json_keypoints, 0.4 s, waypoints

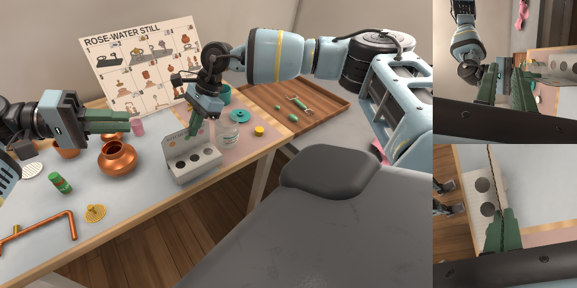R 541 -305 912, 6 42 -90, 99 -16 -1, 1. L 534 -139 1045, -51 -84 -19, 18 10 -98, 20. Base. Head -43 46. Camera 168 -54 1321, 51 -47 -72, -68 -74 0
{"right": {"points": [533.3, -355.7, 1020.2, 530.2, -303.1, 911.8, 550.9, -306.6, 911.6]}, "left": {"points": [594.2, -37.4, 1067.0, 537.2, -136.5, 1025.4, 529.9, -140.6, 1064.0]}, "base": [0.0, 0.0, 0.000], "head": [-0.745, 0.807]}

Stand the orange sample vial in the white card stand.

{"right": {"points": [530.8, -368.4, 1042.0, 514.5, -313.1, 934.0, 562.7, -321.5, 933.5]}, "left": {"points": [598.6, -9.7, 1078.4, 550.7, -103.5, 1017.6, 534.8, -110.1, 1053.2]}, "base": [0.0, 0.1, 0.000]}
